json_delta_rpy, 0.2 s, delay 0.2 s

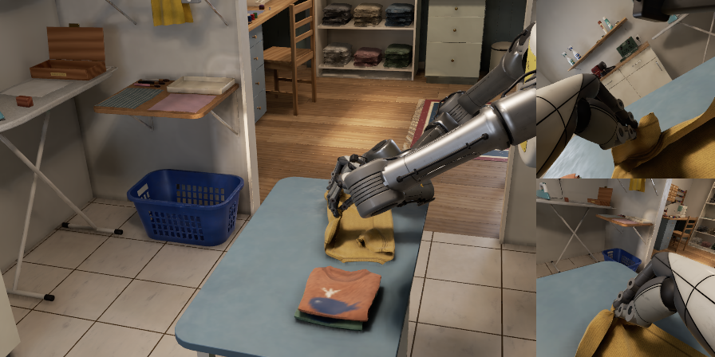R 635 -203 850, 50 11 -86, 52 -83 20, 0, tips 17 43 135, 26 52 135, 8 53 136, -11 51 131. L 572 11 895, 43 9 -90, -88 -19 -44, 0, tips 17 -43 135, 26 -54 136, 8 -53 135, -11 -51 131. Base. Camera 218 1484 1703, 32 -85 -42, -94 -32 -5

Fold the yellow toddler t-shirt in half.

{"right": {"position": {"x": -5.5, "y": -1.5, "z": -0.5}, "rotation": {"roll": 0.7, "pitch": -3.3, "yaw": 0.0}}, "left": {"position": {"x": -14.5, "y": -3.5, "z": -5.0}, "rotation": {"roll": 0.8, "pitch": -3.2, "yaw": -0.1}}}
